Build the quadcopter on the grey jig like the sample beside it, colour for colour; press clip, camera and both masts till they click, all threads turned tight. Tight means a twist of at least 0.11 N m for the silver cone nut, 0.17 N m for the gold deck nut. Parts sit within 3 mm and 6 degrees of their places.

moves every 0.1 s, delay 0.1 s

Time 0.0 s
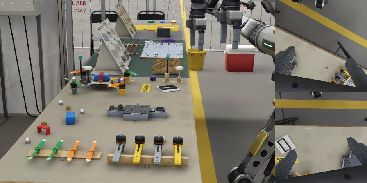C517 R560600731500600500518500402110e581556800 L580584654500600500518500402110e636541609

hold
R500497500 L500497500
R500490500e500491500 L500490500e500491500
R500482500e500482500 L500482500e500482500
R500477500e500477500 L500477500e500477500
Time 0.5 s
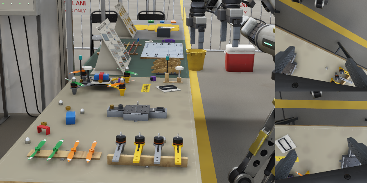C517 R560596731500600500518500402110e581552800 L580579654500600500518500402110e636537610

R500479500e500478500 L500479500e500478500
R500484500e500482500 L500484500e500481499
R500492500 L500492500
hold
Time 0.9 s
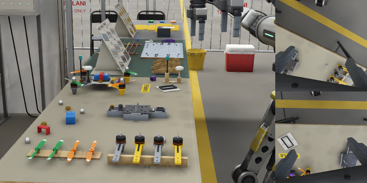C517 R560589731500600500518500402110e581546800 L580572654500600500518500402110e636531609

hold
L500500500
hold
R500500500
B500500505
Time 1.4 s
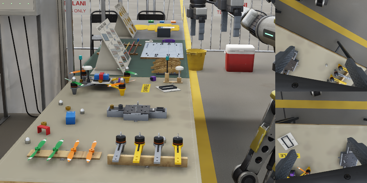C517 R560589731500600500518500402110e581545800 L580572654500600500518500402110e636530609

B501500514
B502500526
R500500499 B503500536
L500500499 B504500546
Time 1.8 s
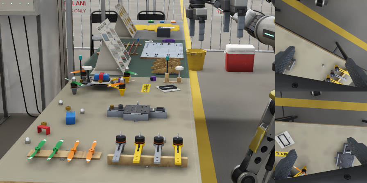C517 R559589724500600500524500403110e575545794 L584572648500600500525500403110e643530608

R500500499 B504500555
R500500499 B505500563
L501500499 B505501570
B506501575
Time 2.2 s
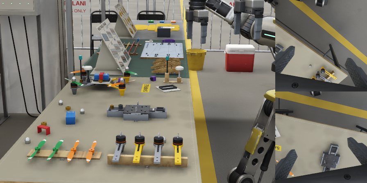C517 R557589708500600500539500408110e564545782 L594572637500600500539500408110e656530606

B506500578
B506500579
R500500500 B506500580
B506501578
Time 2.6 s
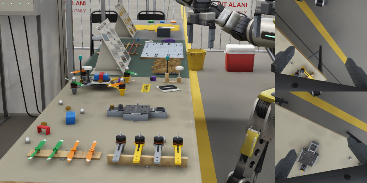C517 R560589680500600500562500421110e546545750 L614572621500600500562500422110e684530608

B506501575
B506500571
B505500565
B504500558
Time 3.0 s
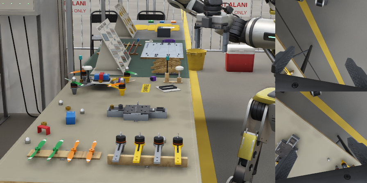C517 R566589661500600500576500435110e540545730 L631572613500600500576500435110e700530613

B504500549
R500500501 B503500540
R499500501 B502500529
L499500501 B501500518
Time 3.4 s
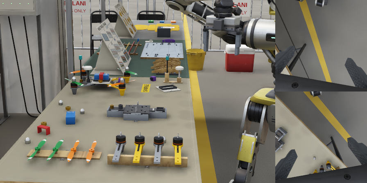C517 R574589647500600500585500447110e537545709 L645572610500600500585500447110e715530621

B502500507
R499500501 L498500500 B507500496
B517500486
B529500477
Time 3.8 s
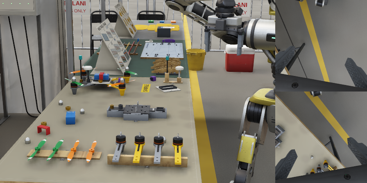C517 R573589646500600500585500447110e537545707 L644572609500600500585500447110e715530621

R498501498 B541499468
B551498461
L498500500 B558498455
B563497451
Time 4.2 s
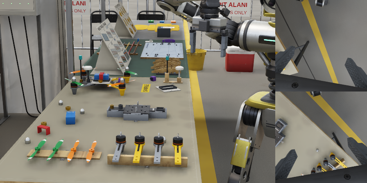C517 R553589638500600500578500437110e524545703 L619572592500600500578500437110e690530595

B565497449
B565497449
R500500501 B562497451
B557497455
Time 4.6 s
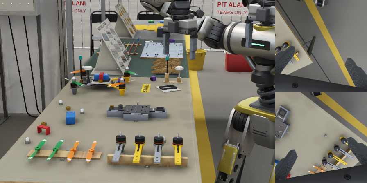C517 R527589631500600500567500426110e508545700 L585572576500600500568500426110e656530568

B549498461
B540499468
B530499477
B518500486
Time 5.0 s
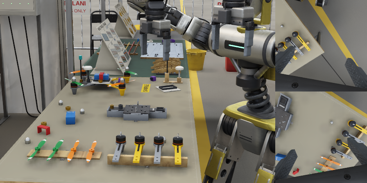C517 R509589629500600500560500420110e498545699 L562572568500600500560500420110e632530554

R501500500 L502500500
R502499500
hold
hold
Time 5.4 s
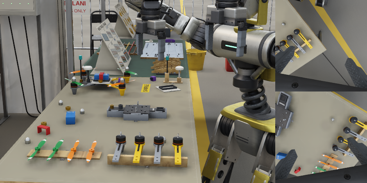C517 R509589629500600500559500419110e497545699 L561572568500600500559500419110e630530552

hold
hold
hold
R501508493499509500500
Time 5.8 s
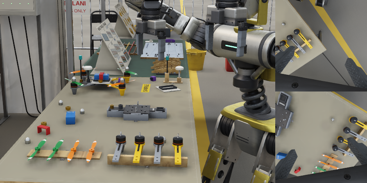C517 R508589629500600500559500419110e497545699 L561572568500600500559500419110e630530552

R501518485498520500460
R503527476497531500460
R504533471497538499460e500501479
R504536468496542498460e501501475
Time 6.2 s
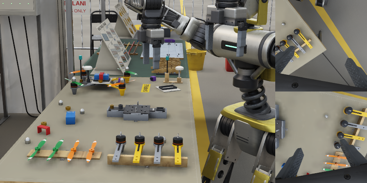C517 R509597621500600497529497404070e496546695 L560573568500600500559500419110e630530552

R503538466495545498466e501503473
R503539465495546497500e501505471
R504539465495546496500
R504539465495546496500
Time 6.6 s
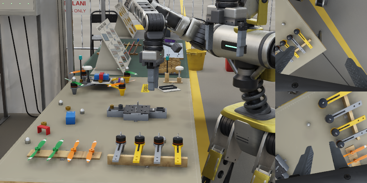C517 R511616605500600490456491411036e497548680 L560572568500600500559500419110e630530552

R504539466495546495500
R504539466495546494500
R504539466495545494500e509512466
R504537467495542494500
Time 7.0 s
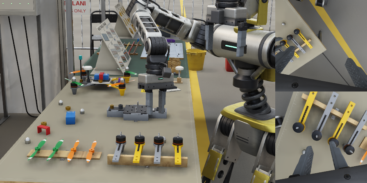C517 R513631592499599485413492451036e499552669 L560572568500600500559500419110e630530552

R503533471495537494500
R502528477496530495500
R502522483497523496500
R501512490498513498500
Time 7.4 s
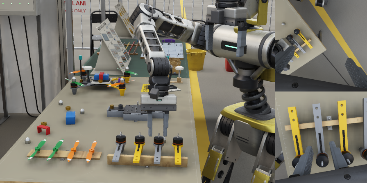C517 R514645580499598480400499503036e503560655 L560572568500600500559500419110e630530552

hold
hold
hold
R500508498
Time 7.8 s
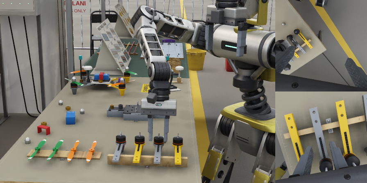C517 R514646579498598479400500507036e504560654 L560572568500600500559500419110e630530552

R500515496
R500519496
R499519497
R499516497
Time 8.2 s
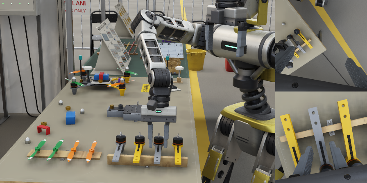C517 R514654578498598479400500507036e504565652 L560572568500600500559500419110e630530552

R500511497
R501506499
R500502500
hold
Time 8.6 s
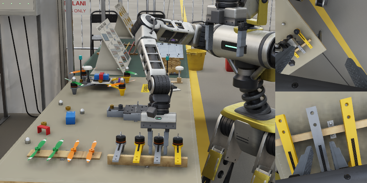C517 R514657577498598479400500507036e504567650 L560572568500600500559500419110e630530552

R500500500500500500464
R500500500
hold
hold
hold
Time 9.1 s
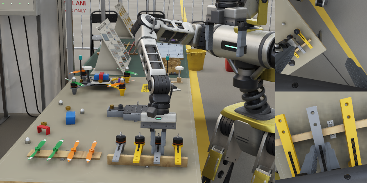C517 R514657577498598479400500507018e504567650 L560572568500600500559500419110e630530552

hold
R499488504
R497477511500498500500
R493472526500495500500
R489474541501493500500
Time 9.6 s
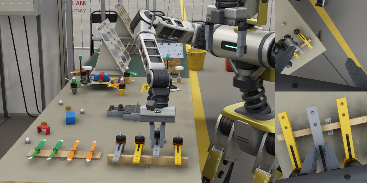C517 R513649583499598479400499503018e502561657 L561573567500600500559500419110e630530552

R486482551501491500500e483479548
R485490557501490500500e484485552
R485496559501490499500e484494557
R485498560501490499500e484507563
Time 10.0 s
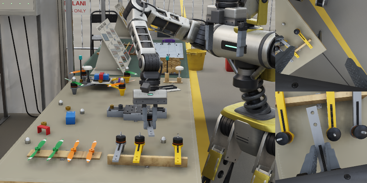C517 R506643606502598479401499490018e494555679 L560572568500600500559500419110e630530552

R484498560501489500500e487517568
R484498560501489500500e494519569
R484498560501489500500e501522569
R484498560501490500500e508523568
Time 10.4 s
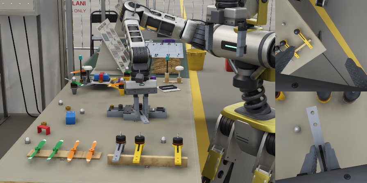C517 R500643628505598480403500476018e491560701 L560573568500600500559500419110e630530552

R484499560501490500500e515527565
R484499560501489500500e522527561
R484499560501489500500e529522559
R484498560501490500500
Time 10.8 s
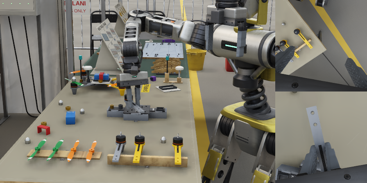C517 R493642653507598481408500461018e497571730 L560573568500600500559500419110e630530552

R485498560501490500500
R484500560501489500500
R484506560500489500500
R484511558500490499500
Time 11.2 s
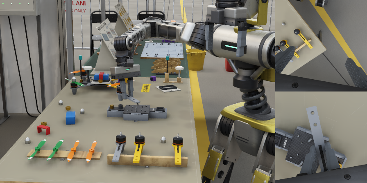C517 R486642682510598482416499446018e516584754 L560572568500600500559500419110e630530552

R485515554501491499500
R487517547501492500500
R490515538501494500500
R492511528500495500500e511508505
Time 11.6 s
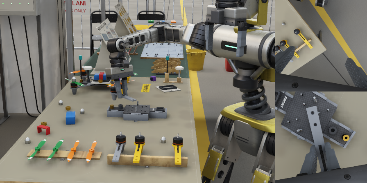C517 R481648700513598484422500437018e524588759 L560572568500600500559500419110e630530552

R495506515
R498502505
hold
hold
R502505498
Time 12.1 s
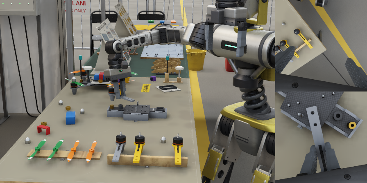C517 R479650706514598484424500434018e527590761 L560573568500600500559500419110e630530552

R503510497500499501500
R502512498
R501512499
R500510499
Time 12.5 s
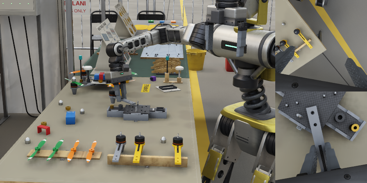C517 R480654705513598484425499434018e526590761 L560573568500600500559500419110e630530552

R500507500e497495499
R500503500
R500501500
hold
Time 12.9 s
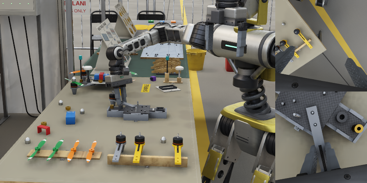C517 R480657705513598484425499434018e526588760 L561572568500600500559500419110e630530552

hold
R500501500500500500518
hold
hold
hold
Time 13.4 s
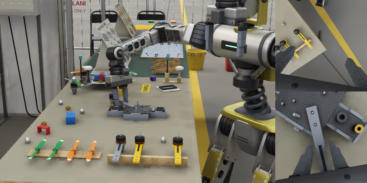C517 R480657705513598484425499434036e526588760 L560573568500600500559500419110e630530552

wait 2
R500492500
R500482500
R500474500
R500471500
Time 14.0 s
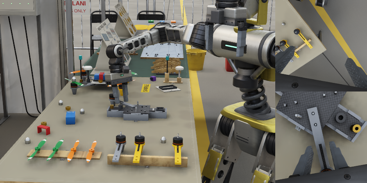C517 R480652705513598484425499434036e527589761 L560572568500600500559500419110e630530552

R500474500
R500480500
R500489500
hold
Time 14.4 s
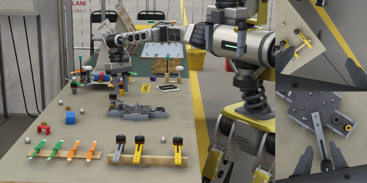C517 R480643705513598484425499434036e527589761 L560573568500600500559500419110e630530552

hold
hold
B499500498
B499500491
B499500480
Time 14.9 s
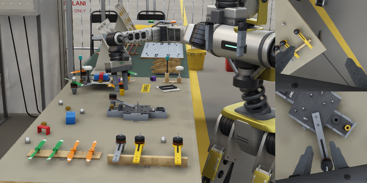C517 R480642705513598484425499434036e527589761 L560573568500600500559500419110e630530552

B499500468
R500501501 B499500458
L499500501 B498500449
R500500501 B497500441
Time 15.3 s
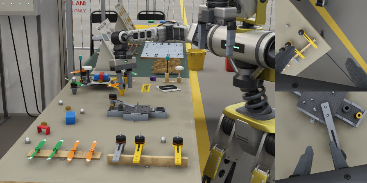C517 R486642718511598483418499442036e542589771 L551573573500600500550500414110e617530550

B497500435
B497500429
R500500500 B497500424
B497501421
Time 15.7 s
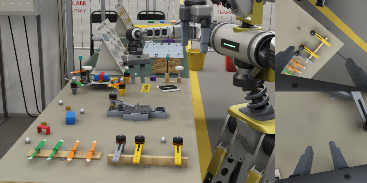C517 R499642739508598481410499457036e560589780 L538573584500600500535500406110e601530551

B497501420
R501500500 L500500500 B497500420
B497500422
B497500425
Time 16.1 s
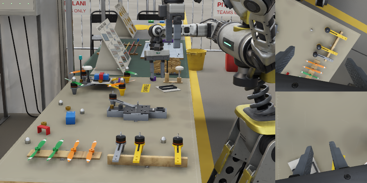C517 R526642765503598480402499483036e600589788 L522573606500600500508500400110e571530557

B497500430
B497500436
R499500500 B498500443
B498500451
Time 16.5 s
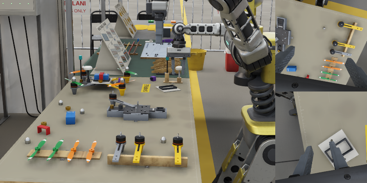C517 R548642778499598479400499501036e621589788 L515573622500600500490500400110e556530564

L500500499 B499500460
R500500499 B499500470
R499500499 L500500499 B499500481
B499500492
